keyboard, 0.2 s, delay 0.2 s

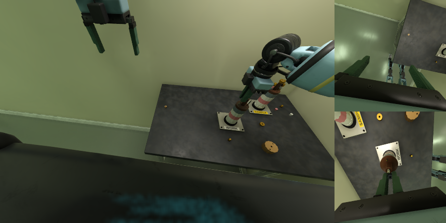R 344 357 360, 0 100 0, -13 0 -99, 12. L -159 159 382, 0 100 0, 99 0 -13, 110. Base. Camera 554, 0 79 62, 100 0 0

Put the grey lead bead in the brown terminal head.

R> f5 x12
